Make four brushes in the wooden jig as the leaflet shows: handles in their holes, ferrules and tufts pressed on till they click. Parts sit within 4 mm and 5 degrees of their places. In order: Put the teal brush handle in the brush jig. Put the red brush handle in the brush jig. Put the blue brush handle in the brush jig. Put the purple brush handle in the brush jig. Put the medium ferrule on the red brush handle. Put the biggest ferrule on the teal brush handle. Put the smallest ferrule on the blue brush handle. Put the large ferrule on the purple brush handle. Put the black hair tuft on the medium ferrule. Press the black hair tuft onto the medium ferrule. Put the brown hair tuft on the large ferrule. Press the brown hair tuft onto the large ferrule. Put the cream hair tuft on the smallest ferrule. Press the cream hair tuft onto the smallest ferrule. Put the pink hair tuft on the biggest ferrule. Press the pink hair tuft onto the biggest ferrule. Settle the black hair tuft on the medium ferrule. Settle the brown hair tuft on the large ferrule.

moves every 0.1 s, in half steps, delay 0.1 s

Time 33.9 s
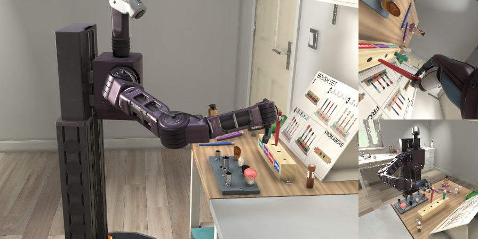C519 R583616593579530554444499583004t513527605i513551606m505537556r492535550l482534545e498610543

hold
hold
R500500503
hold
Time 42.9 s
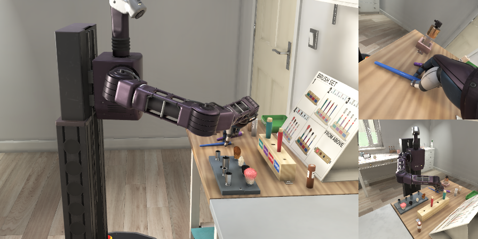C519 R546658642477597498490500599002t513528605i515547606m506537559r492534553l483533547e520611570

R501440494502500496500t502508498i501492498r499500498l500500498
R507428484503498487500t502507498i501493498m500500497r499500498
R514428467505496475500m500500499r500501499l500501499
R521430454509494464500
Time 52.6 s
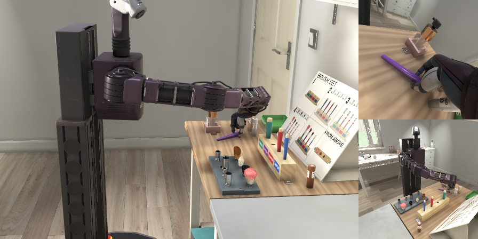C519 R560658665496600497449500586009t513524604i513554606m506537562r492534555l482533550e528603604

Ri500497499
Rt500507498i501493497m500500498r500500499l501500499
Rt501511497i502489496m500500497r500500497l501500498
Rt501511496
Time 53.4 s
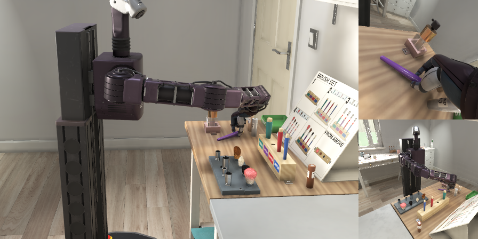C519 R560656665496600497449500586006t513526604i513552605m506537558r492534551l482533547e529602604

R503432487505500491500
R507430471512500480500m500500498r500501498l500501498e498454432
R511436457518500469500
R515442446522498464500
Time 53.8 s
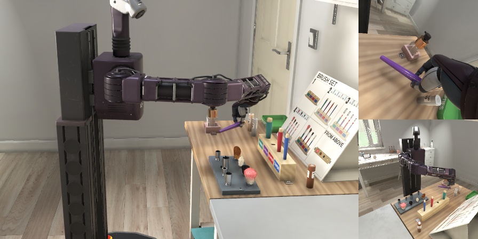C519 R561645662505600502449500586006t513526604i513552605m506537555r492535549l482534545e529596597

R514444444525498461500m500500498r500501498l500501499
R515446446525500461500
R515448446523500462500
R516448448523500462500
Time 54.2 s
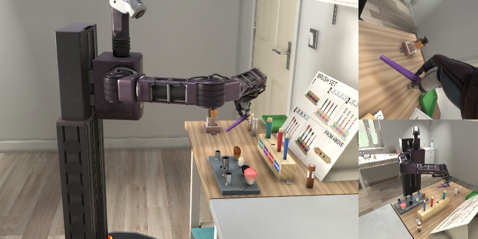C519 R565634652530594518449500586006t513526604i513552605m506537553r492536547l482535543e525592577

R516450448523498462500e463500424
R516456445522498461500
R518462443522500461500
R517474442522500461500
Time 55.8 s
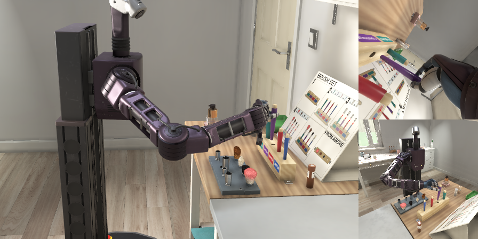C519 R582619610584513552447500585006t513526604i513552605m506537553r492536547l482535543e497619545

hold
R498500501t502511496m500501499l500500499
hold
hold
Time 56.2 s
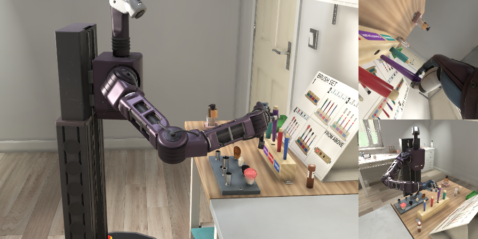C519 R583619609585510553447500585006t513526604i513552605m506538553r492536547l481535543e497622546

hold
R500502503501500502500
R500506503503500503500
R500512503503500503500e499520508
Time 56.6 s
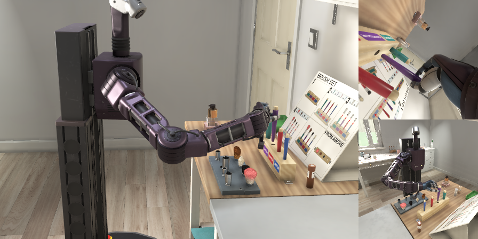C519 R583620609585510553447500585007t513526604i513552605m506538552r492536547l481535542e497622546

R500518503503500503500e497526513
R500526503e496530514
R500532503e494532515
R498546501e492544522
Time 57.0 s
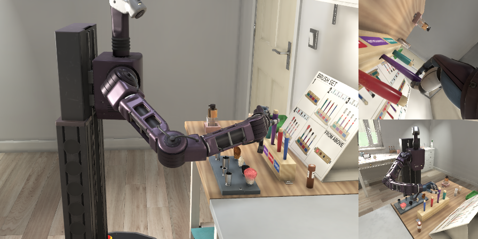C519 R583624609584511553447497585007t513526604i513552605m506538552r492536547l481535542e497626548

R498554501e489546525
R498548501e491534518
R500534503e495518509
R498516504
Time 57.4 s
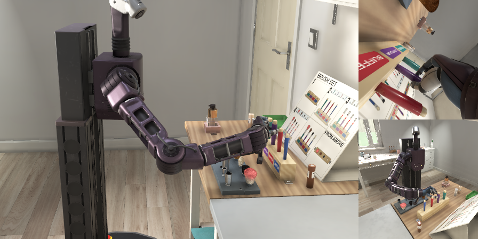C519 R583633608584510553447497585007t513526604i513552605m506538552r492536547l481535542e495634552

hold
hold
hold
R498500501t501505499i501494498
Rt501500500i500499500
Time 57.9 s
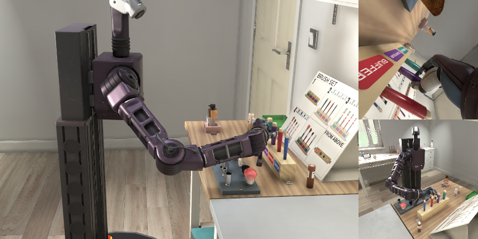C519 R583634609584510553447497585007t513526604i513552605m506538552r492536547l481535542e495635553

Rt500498500i500502500
Rt500496500i500504500
Ri500504500
Ri500505500m500500501r500500501l500500501
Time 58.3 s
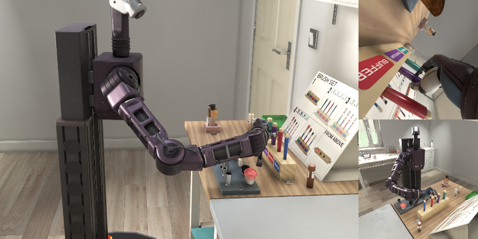C519 R583634609584511553447497585011t513523604i514554606m506538552r492536547l481535542e495635553

Rm500499505r500500503l500499503
Ri499502500m500498506r500499503l501497503
R493494498t499497501i499502500m499499506r500498505l500499503
R484484493m499500505r500499504l500500502
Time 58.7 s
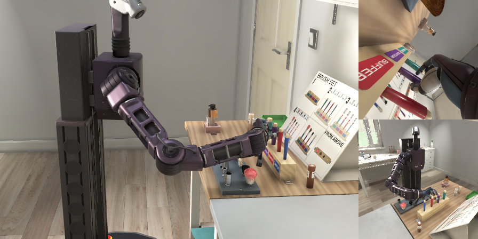C519 R583634609584511553447497585014t513521604i513559606m506537557r492535549l482534545e495635553

R469472487498502504500i500502500m500500502l501500501
R449460485493504511500t500499500m500500502r500500502l501500501
R430450485488506520500r500500502l500500501
R418444485485508528500l500500501e446424425
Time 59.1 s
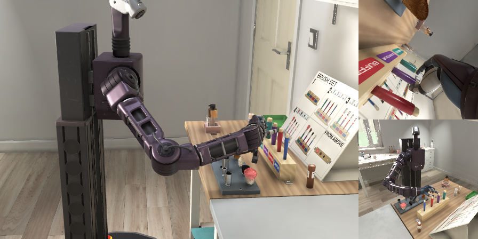C519 R578630606585514551449497586018t512518605i513561606m505536561r492534554l482533547e491632547

R412448488483510535500r500500501l500500501e444412430
R410460489482510538500l500500501e446414441
R411482491482510538500l500500501e446426454
R413508489481510537500l500500501
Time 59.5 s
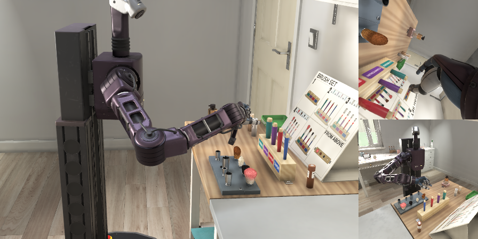C519 R560621603582540542456496590019t513518605i513561606m505536562r492534555l482533548e478614532

R416534489481508537500
R416560489481508537500l501500501
R420574491483508535500
R425578492484508534500
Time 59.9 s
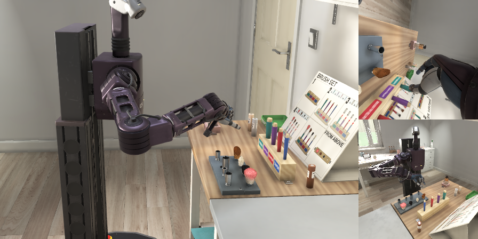C519 R545627600574560532462498592019t513518605i513561606m505536562r492534555l482533549e470608529

R440566493487508529500
R455548496491506520500
R473528499493502511500
R488512502497500505500
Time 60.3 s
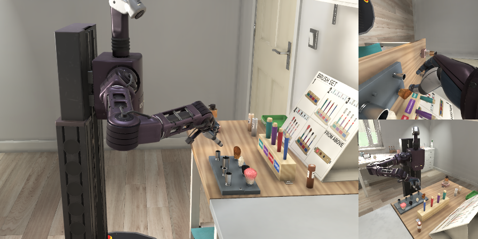C519 R533641598563575522467499595019t513518605i513561606m505536562r492534555l483533550e464605527

hold
hold
hold
hold
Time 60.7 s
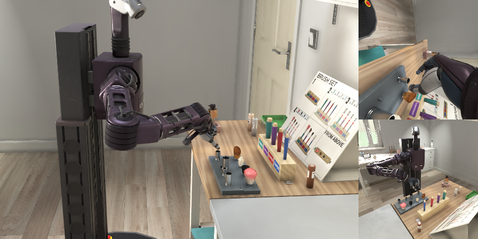C519 R531642598561577521467500595019t513518605i513561606m505536562r492534555l483533550e463605527

hold
R501500502
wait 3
R504508502
R507520502
R510534502
R511540504
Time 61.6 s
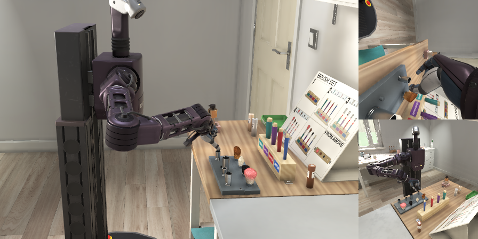C519 R532644598561577521467500594019t513518605i513561606m505536562r492534555l483533550e464606527

R511536504
R508528504
R504516505
hold
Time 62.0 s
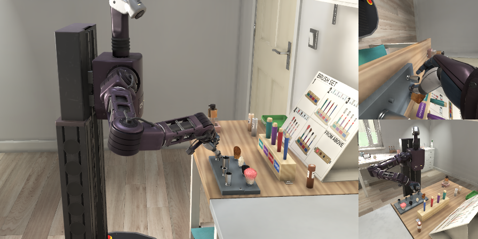C519 R534651598561577521467500594019t513518605i513561606m505536562r492534555l483533550e466609528

R500500503
Rt500506500i500494500
hold
Rt500506500i500494500
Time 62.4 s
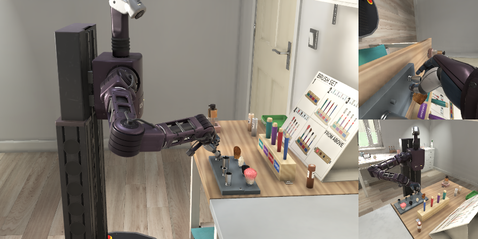C519 R534652598561577521467500595014t513520605i513558606m505536562r492534555l483533550e466610528

Rt500505500i500494500
Rt500505500i500494500
Rt500505500i501493500
Rt500502499i500496499
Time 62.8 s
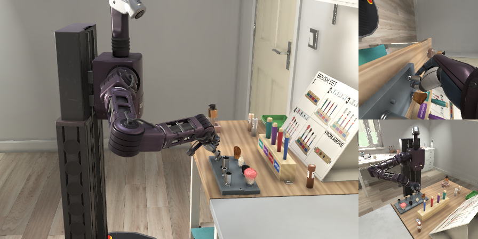C519 R534652598561577521467500595006t513526605i513552606m505536562r492534555l483533550e466610528

Rt500507497i501492497m500500499r500500499l500500499
R500498503i501493497m500500497r500500497l500500498
R500488503t501509498i501493498
R501472502m500500497l500500498
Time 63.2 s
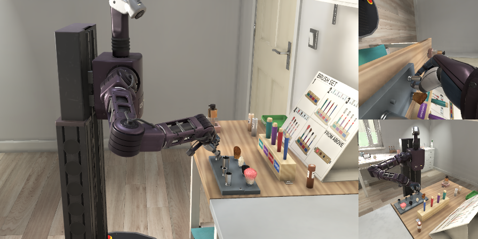C519 R534651598561577521467500594005t512526604i513551605m505536559r492534553l482533548e466609528

R506448501500502500500m500500497r500500498l500500498
R513430500
R531414500500506500500
R553408498501508502500m500501499r500501498l500501499e543490508
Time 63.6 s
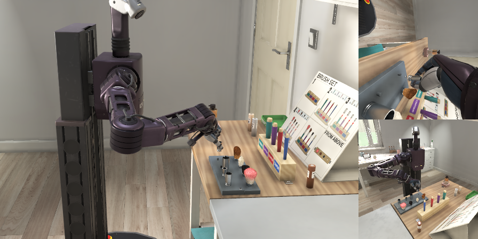C519 R536641598561577520468500595005t513527605i513551606m505536557r492534551l482533546e466607528

R576414494503510500500
R593432493503510500500
R604450491503510500500
R612458490503510500500
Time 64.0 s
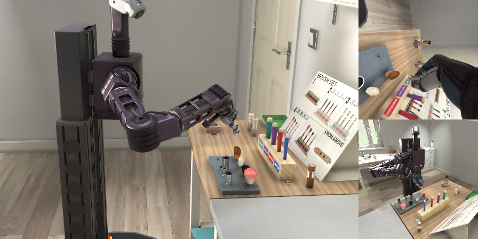C519 R550626597562577518474498597005t513527605i513551606m505537556r492535550l482534545e477607530

R614464491502510499500
R610466492502510499500
R603474492502510499500
R592482491502510499500
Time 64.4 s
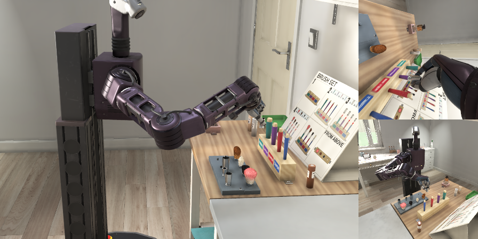C519 R572620594562577516480496598005t513527605i513551606m505537556r492535550l482534545e494608539

R570492494
R544500497499504498500
R523504499
R510504499499502498500
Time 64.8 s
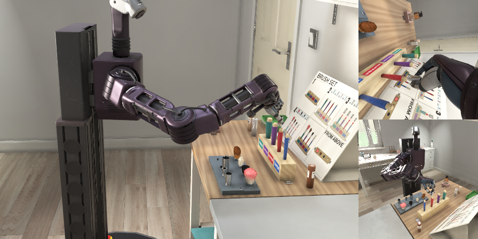C519 R585618593563577514483496598005t513527605i513551606m505537556r492535550l482534545e504607547

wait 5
R497498503
hold
R496498501
hold
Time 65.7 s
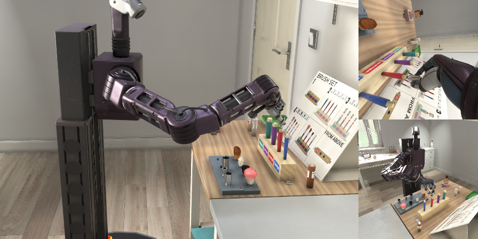C519 R585619593563577514484496599005t513527605i513551606m505537556r492535550l482534545e504607548

R497498503
hold
hold
R498504504
R497510503
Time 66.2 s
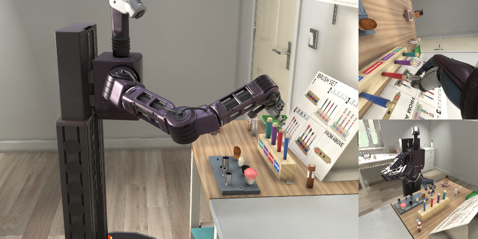C519 R585619593563577514484496599005t513527605i513551606m505537556r492535550l482534545e504607547

R498514501e493502495
R498514501
R498514501
R497514503
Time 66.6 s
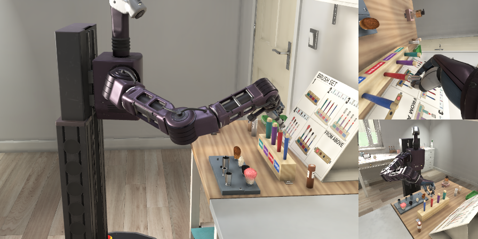C519 R585621593563576514484496599005t513527605i513551606m505537556r492535550l482534545e504608547

R498508501
R500502503
hold
hold
hold
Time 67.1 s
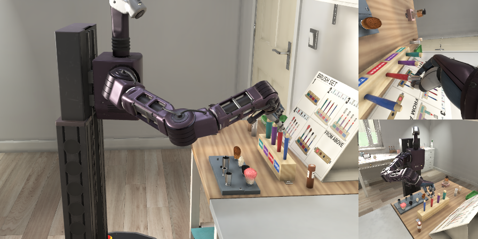C519 R585623593563576514484496599005t513527605i513551606m505537556r492535550l482534545e503609547

Rt501513496i502485495
R498500501t502522492i504477490
R498506501t503527488i505473486m500500498r499501499l500500499
R497512503i505474487r499501498l500501498
R497512503t505527488i504474487m500500498
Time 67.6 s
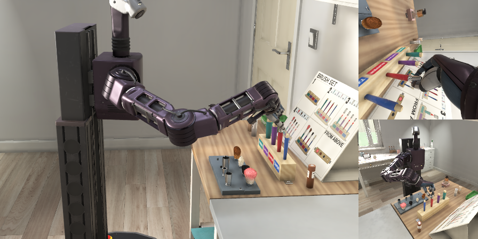C519 R585624593563576514484496599004t511528604i514550605m505538555r492535549l482534545e503609547

hold
Rt508526488m500500499r500501499l500500499
hold
hold
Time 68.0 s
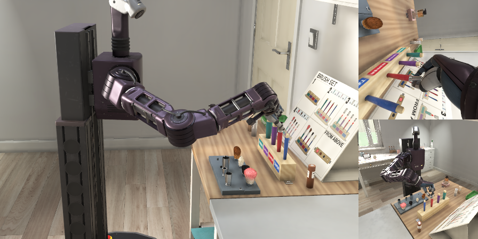C519 R585624593563576514484496599003t511528604i513550605m505538553r491536547l482535543e503610547

Rt503514496i502486495
Rt499500500i500499500r500499500
Rt500498500i500502500
Rt500496500i500504500
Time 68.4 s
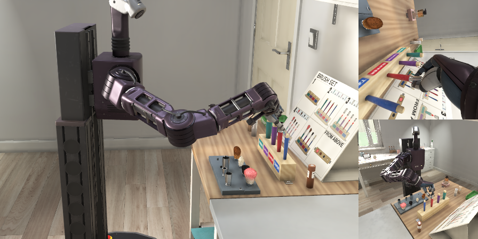C519 R585624593563576514484496599006t510526605i513551606m505538553r491536547l481535543e503610547

Rt501495500i500506500m500500502r500500501l500500501
Rt502496500m500498503r500499503l501498504
Rm500499506l500499503
Rt501500500m500500504r500499505l501498503
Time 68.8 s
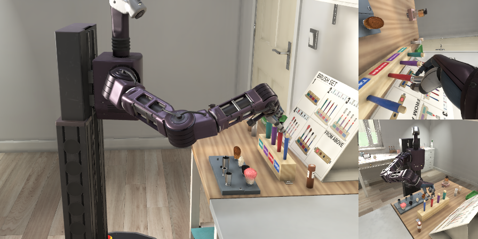C519 R585625593563577514484496599013t512521604i513557606m505536556r491535549l482534545e503610547

R493494501t501498500i500502500m500500503l501499503
R486486499m500500502r500499504
R466484494t500493500i499506500m500500502r500500502
R446486488498498501500m500500502r500500502l500500501
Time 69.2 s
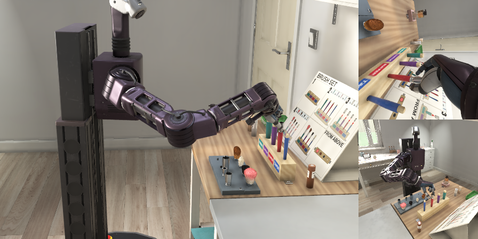C519 R583624593563576514484496599016t513520604i513559606m505536560r492534554l482532548e502609546

R427502481497496503500t500496500m500500502l500500501
R410520473497494503500
R402536470497492505500
R398542468497492505500l500500501e407494450
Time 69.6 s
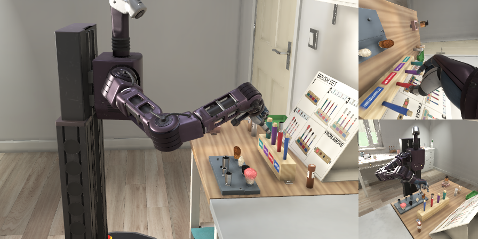C519 R569625588562577514482497598023t512515604i512564606m506536562r492534555l482532549e492610539

R399542470496492508500e405482454
R398542471495492507500
R400542471495492507500
R406538472497492505500
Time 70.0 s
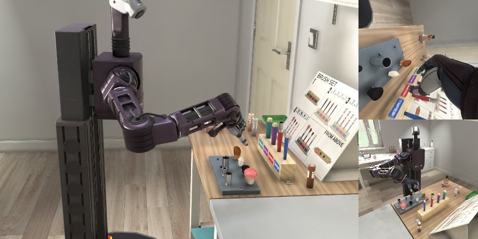C519 R550633582558580514477500597023t513514604i512564606m506536562r492534556l482532550e475607530

R425530476499494506500
R448522484498496504500
R470514492
R486508499500498503500
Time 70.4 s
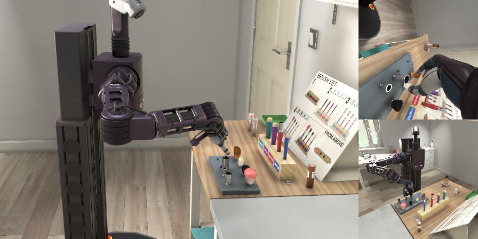C519 R536639578556582515474500597023t513514604i512564606m506536562r492534556l482532550e459600526

hold
hold
hold
hold
hold
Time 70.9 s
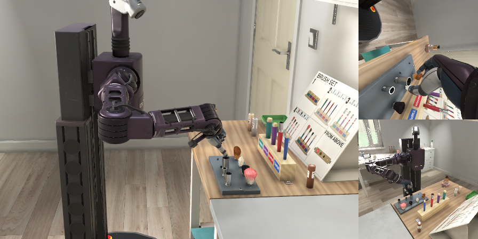C519 R536639577555582516473500596023t513514604i512564606m506536562r492534556l482532550e459600526

R501498502
hold
R501500502
R501500502
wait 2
R503510503
R505524503
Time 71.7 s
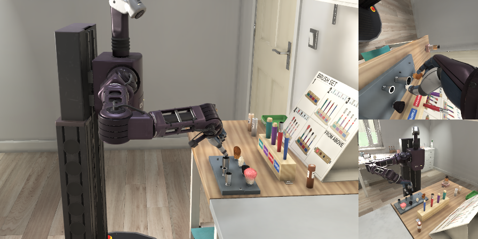C519 R536639577555582516473500596023t513514604i512564606m506536562r492534556l482532550e459600526

R511540504
R514546504
R512542505
R509532505
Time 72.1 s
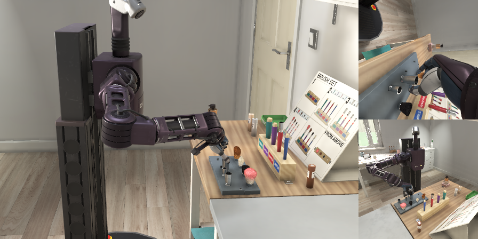C519 R538647578555582516473499596023t513514604i512564606m506536562r492534556l482532550e461603526

R504518505499500498500
hold
hold
Rt500505500i500492499
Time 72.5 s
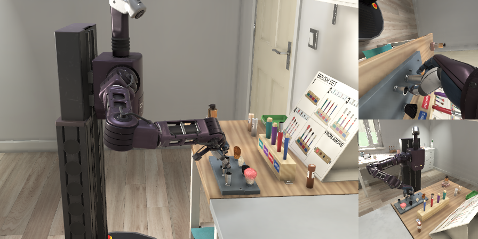C519 R539650578555582515473500596023t513514604i512564606m506536562r492534556l482532550e462605527

hold
Rt500505500
Rt500504500i501495500
Rt500504500
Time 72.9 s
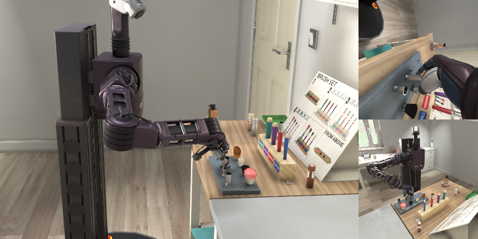C519 R539650578556582515473500596014t513519605i512556605m506536562r492534556l482532550e462605527

Rt500504500i500496500
Rt500501500i500499500
Rt500505499i500495499m500500499r500500499l500501499
R501498502t500506498i501494498m500500497r500500497l501500498
R501486502t500507498i501493498l501500498
